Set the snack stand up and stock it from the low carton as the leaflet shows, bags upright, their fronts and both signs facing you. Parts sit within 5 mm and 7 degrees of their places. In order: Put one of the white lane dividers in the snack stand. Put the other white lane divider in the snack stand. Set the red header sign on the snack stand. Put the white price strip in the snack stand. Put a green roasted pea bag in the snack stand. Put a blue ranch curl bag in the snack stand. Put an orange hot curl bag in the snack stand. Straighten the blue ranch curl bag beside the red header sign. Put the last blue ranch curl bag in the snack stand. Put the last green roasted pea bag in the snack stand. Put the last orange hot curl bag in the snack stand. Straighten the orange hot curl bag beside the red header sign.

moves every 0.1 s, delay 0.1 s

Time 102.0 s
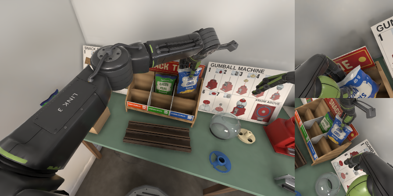C545 R594561306500600500469500595096t515488623i521606624m504606625r487607622l472604602e634547224 L555580373508600506498506400005t517465626i521445625m504446625r488442621l473438610e479538313 E509545

L501512501500513499500
L499513502501516500500
L498514502501517500500
L497514500500516499500
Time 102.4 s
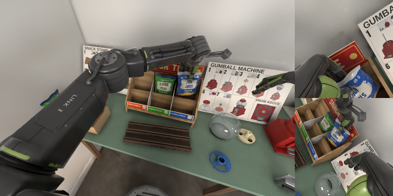C545 R594561306500600500469500595096t515488623i521606624m504606625r487607622l472604602e634547224 L556586374509600505479507402005t517465626i521445625m504446625r488442621l473438610e475541315 E509545

L496515498501515499500
L496516496502511499500e487509505
L497516494503506500500
L500513493503503502500
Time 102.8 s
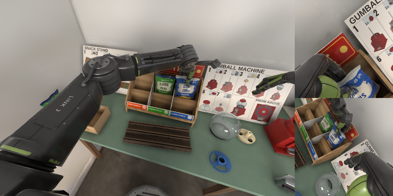C545 R594561306500600500469500595096t515488623i521606624m504606625r487607622l472604602e635547224 L555594373510599505460509409005t517466626i521445625m504446625r488442621l473438610e468546318 E509545

L503510493503501504500
L504506495503500505500e514508497
L504502497502499505500e515509496
Le510503497
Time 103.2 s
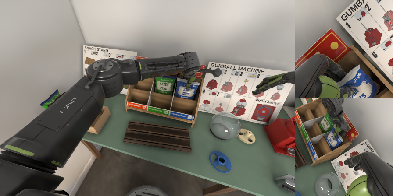C545 R594561306500600500469500595096t515488623i521606624m504606625r487607622l472604602e634547224 L557597371504600509459510409005t517465626i521445625m504446625r488442621l473438610e471550318 E509545

L499499499
L498500499500500500500
hold
hold
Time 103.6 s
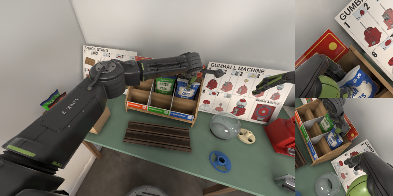C545 R594561306500600500469500595096t515488623i521606624m504606625r487607622l472604602e635547224 L557597371503600509459510409005t517465626i521445625m504446625r488442621l473438610e472549317 E509545

hold
hold
hold
L498499499
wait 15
Lt498500499i500496500m500495501r500498500l500501500
L498499498t498513498i500483499m500481500r500491500l500489500
Lt498517498i500478499m500479500r500485500l500488500
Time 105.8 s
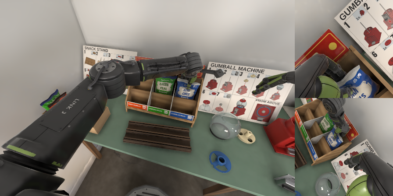C545 R594561306500600500469500595096t515488623i521606624m504606625r487607622l472604602e635547224 L557597371503600509459510409009t516467625i521442625m504443625r488441622l473438610e472549317 E509545

L498498498t498518497i500480498m500481499r500487500
L498497499t500507500i500493500m500484501l500495499
L498497501t500500501i500502501m500487501
L498494502t500496501i500505501m499489501
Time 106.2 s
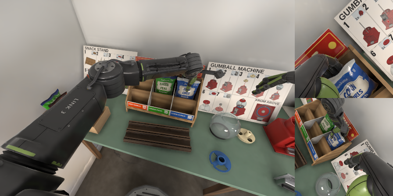C545 R594561306500600500469500595096t515488623i521606624m504606625r487607622l472604602e635547225 L557597370503600509459510409042t515482624i521423625m504428624r487427622l473425609e471549318 E509545

L498489501i500504501
L498482500m499491501
L498475499m499492501
L497467497500499500500m500495502
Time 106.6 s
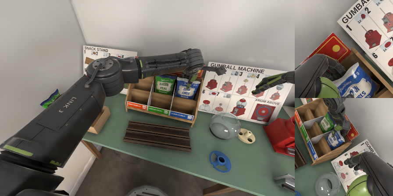C545 R594561306500600500469500595096t515488623i521606624m504606625r487607622l472604602e635547224 L556590370503600509459510409041t515479624i521427626m504419625r487427622l473425609e471545318 E509545

L495462495500497500500m500505501
L488464494500494500500m501508500
L480472495500490500500
L470482496501487500500m500504500e484486502
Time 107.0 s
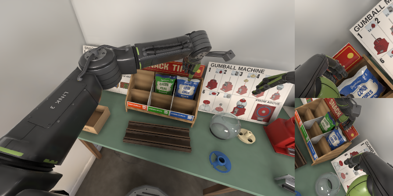C545 R594561306500600500469500595096t515488623i521606624m504606625r487607622l472604602e634547224 L552576368502600510468510406038t515479624i521427626m504425625r487427622l473425609e468538317 E509545

L461491495501485500500m500502500e476489504
L452500494500484500500e469493505
L447506494500483500500e464496504
L445510493500483501500
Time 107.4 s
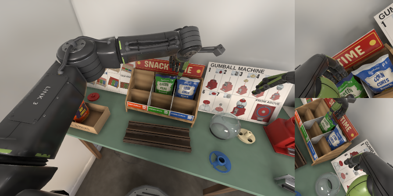C545 R594561306500600500469500595096t515488623i521606624m504606625r487607622l472604602e635547224 L533576366500599511491511401037t515479624i521427626m504427625r487427622l473425609e454534319 E509545

L445510493500483501500
L446510493500483501500
L445510493499483501500
L445510494499483500500e467502497
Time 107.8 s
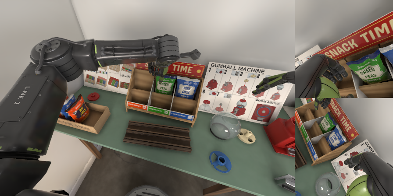C545 R595561306500600500469500595096t515488623i521606624m504606625r487607622l472604602e635547224 L510580363497599511516512402037t515479624i521427626m504427625r487427622l473425609e438536319 E509545

L445510494500483500500e467502495
L445509494500483501500e468504494
L445510493500483501500e469506493
L446510493500483501500e468505491
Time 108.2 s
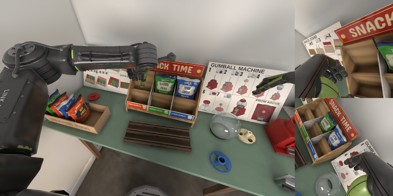C545 R595561306500600500469500595096t515488623i521606624m504606625r487607622l472604602e635547224 L487584361494599511540512409037t515479624i521427626m504427625r487427622l473425609e423537316 E509545

L446510494500483501500
L446509494500483501500e469500487
L445509494500483500500e471497485
L446509493500483500500e471500484
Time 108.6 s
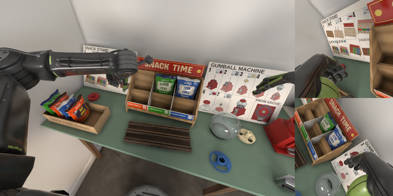C545 R595561306500600500469500595096t515488623i521606624m504606625r487607622l472604602e635547224 L463589359491599510562513422037t515479624i521427626m504427625r487427622l473425609e410538310 E509545

L446510493500483501500e472505484
L446509494500483501500e471506482
L446509494500483500500
L446509494501483500500
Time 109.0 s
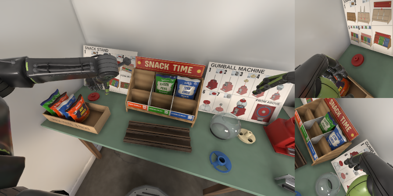C545 R595561306500600500469500595096t515488623i521606624m504606625r487607622l472604602e635547224 L443593357489599508577513438037t515479624i521427626m504427625r487427622l473425609e400540305 E509545

L445509494501483501500
L446509494500483501500
L449509494500484500500e482505481
L456507494501486500500
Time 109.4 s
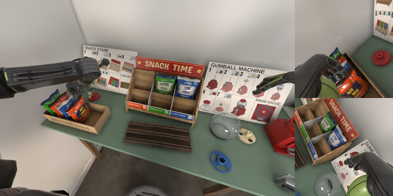C545 R595560306500600500469500595096t515488623i521606624m504606625r487607622l472604602e635547224 L420597354487599505590514459037t515479624i521427626m504427625r487427622l473425609e390544296 E509545

L464505495501489501500
L475504497500492501500
L485502498500495500500
L493500498
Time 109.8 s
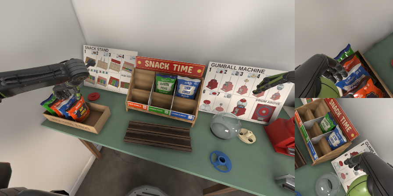C545 R595560306500600500469500595096t515488623i521606624m504606625r487607622l472604602e636547224 L407599353486599504595514473037t515479624i521427626m504427625r487427622l473425609e384545289 E509545

hold
L500499499
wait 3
L501499499
hold
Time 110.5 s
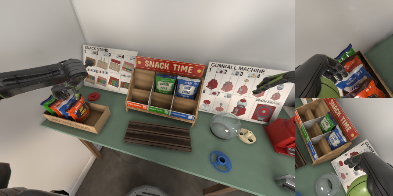C545 R595560306500600500469500595096t515488623i521606624m504606625r487607622l472604602e635547224 L405599353486599504596514474037t515479624i521427626m504427625r487427622l473425609e384546289 E509545

hold
hold
L500504499499500500500
L501510500
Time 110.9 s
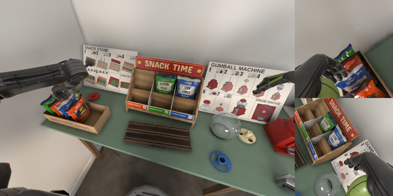C545 R595560306500600500469500595096t515488623i521606624m504606625r487607622l472604602e635547224 L406600353486599503596514474037t515479624i521427626m504427625r487427622l473425609e384546289 E509545

L500518500498500501500
L498524500
L497527500
L496526499e502506503
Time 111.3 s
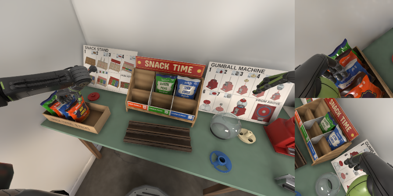C545 R595560306500600500469500595096t515488623i521606624m504606625r487607622l472604602e635547224 L405610353485599501595514474037t515479624i521427626m504427625r487427622l473425609e385549291 E509545

L497518499e501503502
L498510499e501502501
hold
hold
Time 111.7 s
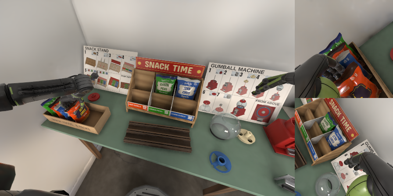C545 R595561306500600500469500595096t515488623i521606624m504606625r487607622l472604602e635547224 L404616353485599501595514474037t515479624i521427626m504427625r487427622l473425609e385551291 E509545

L500498499
hold
hold
Lr500501500l500501500
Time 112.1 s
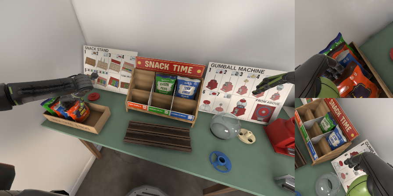C545 R595561306500600500469500595096t515488623i521606624m504606625r487607622l472604602e635547224 L404616353486599501595514474037t515479624i521427626m504427625r487427622l473425609e385551291 E509545

Lt502484501i501507501m499508502r499508501l499511501
hold
Lt502483500i501507501m500509501r500508501l500510500
Lt501489499i500509500m501511498r501510499l501505499
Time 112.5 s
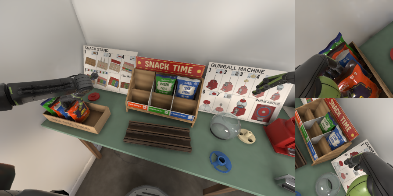C545 R595561306500600500469500595096t515488623i521606624m504606625r487607622l472604602e635547224 L404616353486599501595514474021t516468626i522432627m503433628r487433623l472434610e385551291 E509545

Li499510499m501512497
Li499512498m500512497l500501500
Li499511497m500508497
hold
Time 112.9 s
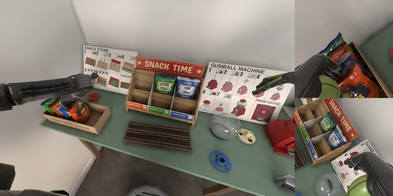C545 R595561306500600500469500595096t515488623i521606624m504606625r487607622l472604602e635547224 L404616353486599501595514474008t517465626i521441626m504444626r488442622l473438609e385551291 E509545

hold
hold
L500496499
L500491499
L500483499
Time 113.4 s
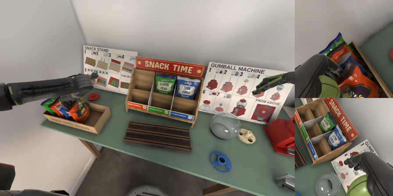C545 R595561306500600500469500595096t515488623i521606624m504606625r487607622l472604602e635547224 L405616353486599501595514474006t516465626i521444625m504445625r488442622l473438609e385551291 E509545

L500476499
L500468499500502500500
L499463499500505500500
L499461499500508500500
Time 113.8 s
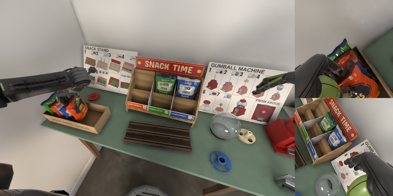C545 R595561306500600500469500595096t515488623i521606624m504606625r487607622l472604602e635547224 L405604353486599502595514472006t517465626i521444625m504445625r488442622l473438609e383547288 E509545

L501462499500511499500e494487489
L504466500500514499500
L508470500500517500500
L514476502500518500500
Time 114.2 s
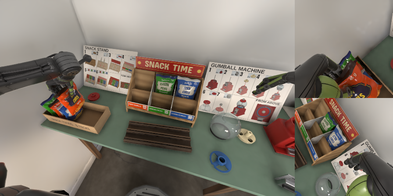C545 R595561306500600500469500595096t515488623i521606624m504606625r487607622l472604602e635547224 L405591353487599504590513458005t517465626i521444625m504445625r488442622l473438609e381543285 E509545

L520481503500518500500
L526486504500519500500
L530489505500519499500
L533492506500519499500
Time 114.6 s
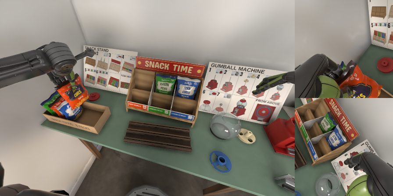C545 R595561306500600500469500595096t515488623i521606624m504606625r487607622l472604602e635547224 L414582355488599507575514435005t517465626i521444625m504445625r488442622l473438609e381542283 E509545

L534493506500519499500
L533493505501519499500
L533492505501518499500e506493507
L533493506500518500500e508491509
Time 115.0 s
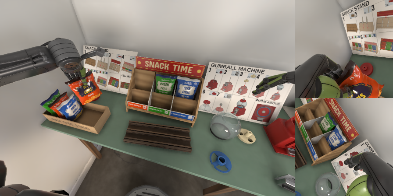C545 R595561306500600500469500595096t515488623i521606624m504606625r487607622l472604602e635547224 L430579358492599510551513415005t517465626i521444625m504445624r488442622l473438609e384539287 E509545

L533492506500519500500
L533492506500519499500
L533492506500519499500
L533493505500518499500
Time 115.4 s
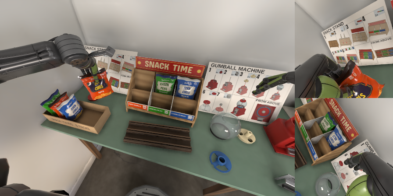C545 R595561306500600500469500595096t515488623i521606624m504606625r487607622l472604602e635547224 L443577361494599512528513405005t517465626i521444625m504445624r488442622l473438609e386537291 E509545

L533493505501518499500
L532493506501519499500
L532492506501519499500e510495509
L533492506500519499500e511495510
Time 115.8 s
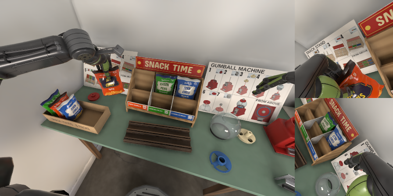C545 R595561306500600500469500595096t515488623i521606624m504606625r487607622l472604602e635547224 L459574364499599513498513401005t517465626i521444625m504446624r488442622l473438609e392536296 E509545

L532493506500519499500e513496511
L532493506500518499500
L532492506501518499500
L532492506501519499500
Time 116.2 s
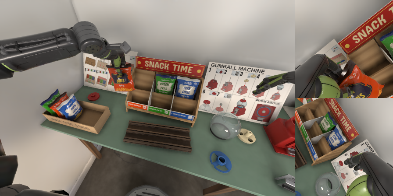C545 R595560306500600500469500595096t515488623i521606624m504606625r487607622l472604602e635547224 L474571367503599512471512405005t517465626i521444625m504446624r488442622l473438609e398534301 E509545

L531493508500519499500
L528494512500519499500
L524495516500518499500
L518497520501518499500
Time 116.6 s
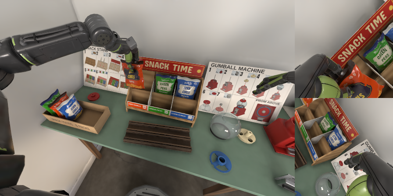C545 R595560306500600500469500595096t515488623i521606624m504606625r487607622l472604602e635547224 L487568372507599511445513417005t517465626i521444625m504446624r488442622l473438609e406535308 E509545

L514497522501517499500
L509498522501515499500
L505499519500512500500
L502499513500508500500e514503507
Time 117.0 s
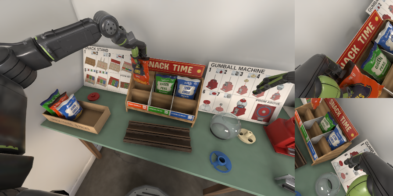C545 R595561306500600500469500595096t515488623i521606624m504606625r487607622l472604602e635547224 L493568382510599509427513433005t517465626i521444625m504446624r488442622l473438609e415538313 E509545

L501499508501505500500e509500504
L500499503
hold
hold
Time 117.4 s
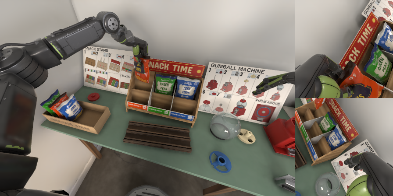C545 R595561306500600500469500595096t515488623i521606624m504606625r487607622l472604602e635548223 L494568385510599508423513438005t517465626i521445625m504446624r488442622l473438609e417539314 E509545

hold
hold
L498498499
L497498499
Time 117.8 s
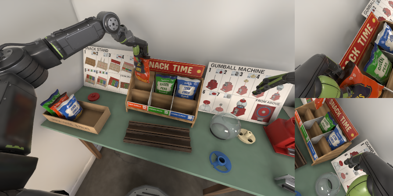C545 R595561306500600500469500595096t515488623i521606624m504606625r487607622l472604602e635548223 L494568385510599508423513437005t517465626i521445625m504446624r488442622l473438609e417539314 E509545

hold
hold
hold
L499499499
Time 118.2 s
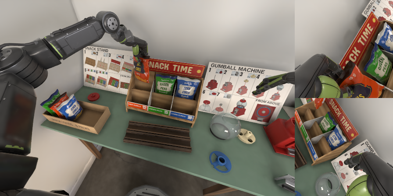C545 R595561306500600500469500595096t515488623i521606624m504606625r487607622l472604602e635547223 L494568385510599508423513437005t517465626i521445625m504446624r488442622l473438609e417539314 E509545

L499499498501500499500
L498499497503499498500
L497500494507497497500
L496501491511496496500
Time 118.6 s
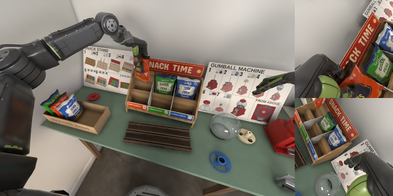C545 R595561306500600500469500595096t515488623i521606624m504606625r487607622l472604602e635547223 L494568384513598514425518437005t517465626i521445625m504446624r488442622l473438609e413539312 E509545

L497502492512496495500
L498506497510496496500
L501512502507497497500
L503517507
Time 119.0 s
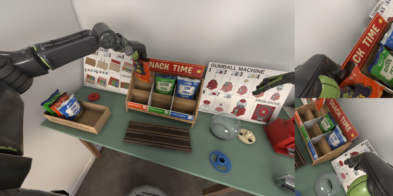C545 R595561306500600500469500595096t515488623i521606624m504606625r487607622l472604602e635548224 L494571384517594529430532436005t517465626i521445625m504446624r488442622l473438609e407542310 E509545

L501519508
L498517506501500500500e501505501
L495515504501498500500
L494513502500495500500
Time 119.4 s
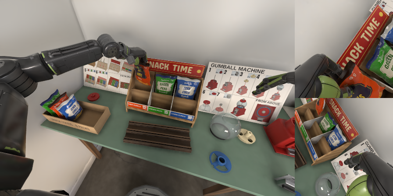C545 R595561306500600500469500595096t515488623i521606624m504606625r487607622l472604602e635547223 L494578387517594530430533436005t517465626i521445625m504446624r488442622l473438609e408545310 E509545

L496514502500491500500
L500514503500486500500
L504514503500483500500
L505514502500482500500
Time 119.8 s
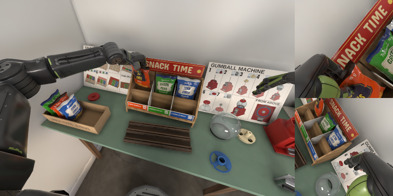C545 R595561306500600500469500595096t515488623i521606624m504606625r487607622l472604602e635547224 L493585389512594532441533426005t517465626i521445625m504446624r488442622l473438609e409546311 E509545

L505515500500483500500
L504516498501485501500
L502516497501489501500
L502516497501494501500
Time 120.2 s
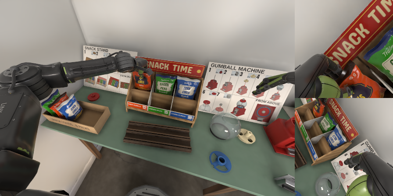C545 R595561306500600500469500595096t515488623i521606624m504606625r487607622l472604602e635547223 L495593389503594534461533414005t517465626i521445625m504446624r488442622l473438609e415551314 E509545

L501514497e505505503
L500510497500500501500
L499504498500500501500
L499502498
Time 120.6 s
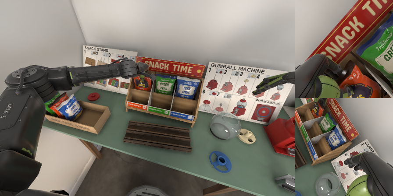C545 R595561306500600500469500595096t515488623i521606624m504606625r487607622l472604602e635547223 L496597388501594535462533413005t517465626i521445625m504446624r488442622l473438609e416553315 E509545

hold
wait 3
Lt498508498i500488500m500486501r500491500l500493500
L498499498t497511498i500485500m500483501
Lt497511497i500484499m500483500r500491500
